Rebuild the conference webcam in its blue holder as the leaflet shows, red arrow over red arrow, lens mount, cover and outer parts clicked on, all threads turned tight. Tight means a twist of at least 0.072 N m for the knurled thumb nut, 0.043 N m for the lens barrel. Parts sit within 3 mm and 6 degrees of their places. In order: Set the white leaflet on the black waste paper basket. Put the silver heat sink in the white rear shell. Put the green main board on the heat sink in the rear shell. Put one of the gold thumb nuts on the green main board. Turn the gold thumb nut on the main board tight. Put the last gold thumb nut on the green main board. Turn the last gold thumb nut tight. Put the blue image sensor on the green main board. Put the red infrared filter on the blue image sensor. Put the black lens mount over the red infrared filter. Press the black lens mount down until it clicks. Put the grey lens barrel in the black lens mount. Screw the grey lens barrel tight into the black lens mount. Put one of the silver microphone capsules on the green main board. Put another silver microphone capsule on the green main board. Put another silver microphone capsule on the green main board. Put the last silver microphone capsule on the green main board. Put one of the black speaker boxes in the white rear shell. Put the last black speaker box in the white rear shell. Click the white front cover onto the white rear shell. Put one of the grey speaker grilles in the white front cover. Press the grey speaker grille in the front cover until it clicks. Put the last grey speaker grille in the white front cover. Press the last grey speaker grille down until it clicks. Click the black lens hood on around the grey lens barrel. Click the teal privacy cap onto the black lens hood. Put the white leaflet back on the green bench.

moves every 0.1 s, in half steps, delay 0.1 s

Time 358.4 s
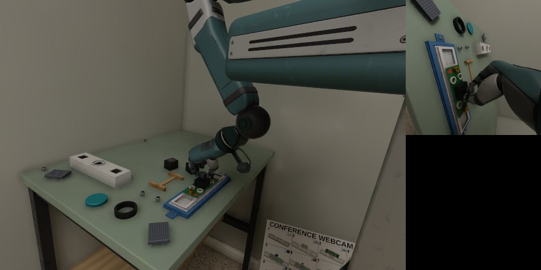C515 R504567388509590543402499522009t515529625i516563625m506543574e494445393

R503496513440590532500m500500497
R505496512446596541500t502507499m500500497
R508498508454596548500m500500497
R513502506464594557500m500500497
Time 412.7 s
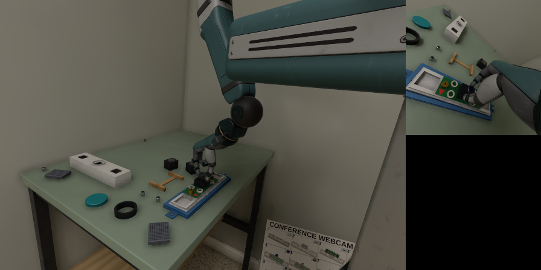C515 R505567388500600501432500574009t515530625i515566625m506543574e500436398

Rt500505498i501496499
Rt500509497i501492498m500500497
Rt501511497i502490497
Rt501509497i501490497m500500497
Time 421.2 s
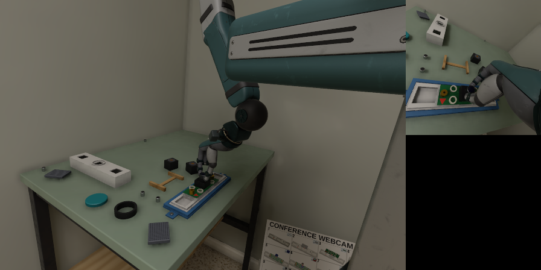C515 R505567388485599492453500588007t513531624i515562625m506544563e502439400

hold
R501500498501498498500t504511497i501489497
R501500498501494496500t502504499i501496499
R501500498505484489500t500499500i500501500
R499500498510474484500t500497500i500503500
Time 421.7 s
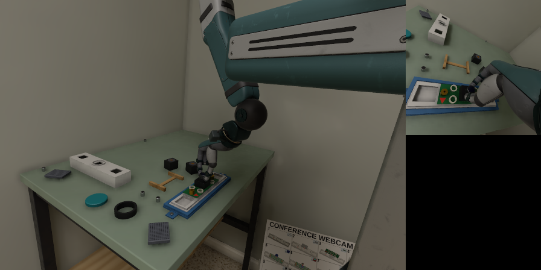C515 R505568388489599493448500585009t514531624i516564626m506544563e502438400

R497500497513468483500t500495500i500503500
R497500497515466483500
R497500497517464484500t500499500
R497500497517466484500t501504501i500495500m500499511
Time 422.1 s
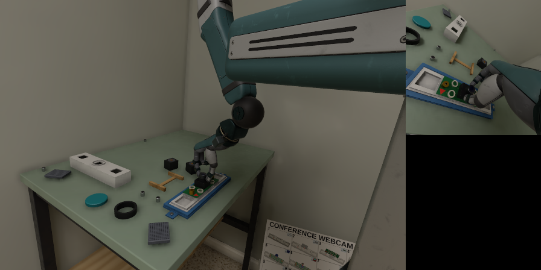C515 R505568387503600504428499569014t514526624i515567626m506544563e500436398

R497500497516468486500
R499500498513474489500t501504500
Rt501502499i500495498
R500500500498502501500t501503500i500497499
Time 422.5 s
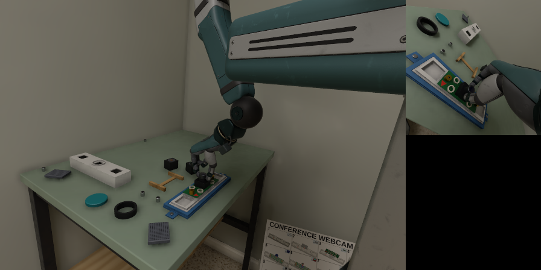C515 R505568387509599514417500555009t515530624i515564626m506543574e498436396

R500500500492516506500
R501498502487526511500t501504499i501494499
R503500503484532514500t501509497i502488497m500500497
R503500503483536516500t501510496i502487496
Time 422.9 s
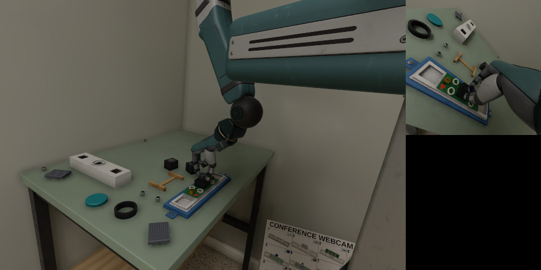C515 R505568387503600504427500569008t514531624i515563626m506543573e500436398

R503500503483536516500t501508498i501490497m500500497
R506500502485534519500t503508498m500500497
R506500502489532518500t505512497i502488496m500500497
R506500502490526516500t506513497i502487496m500500497
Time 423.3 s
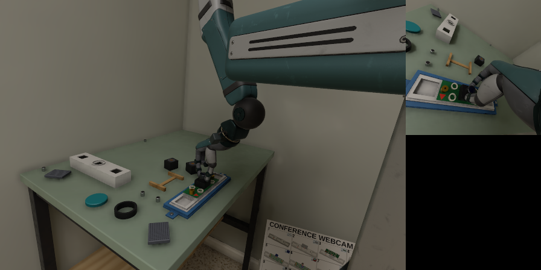C515 R505568387489599494447500585008t513530624i516562625m506544569e501438400

R504500501494516509500m500500497
Rt505514496m500500497
Rt505513496m500500497
Rt505512497i501488497m500500497
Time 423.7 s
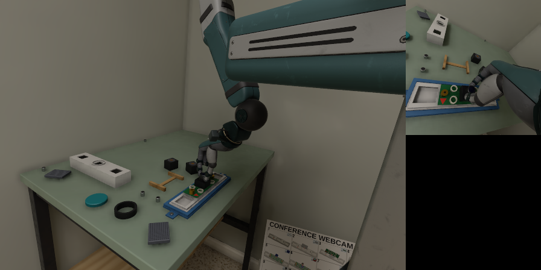C515 R505568388485599492453500588007t513531624i516562626m507544566e502439400

Rt504508498i501491498
R502500501501498498500t501503499i500497499m500500501
R502500501503494497500t499499500i500501500
R500500500506484491500t499497500i500503499
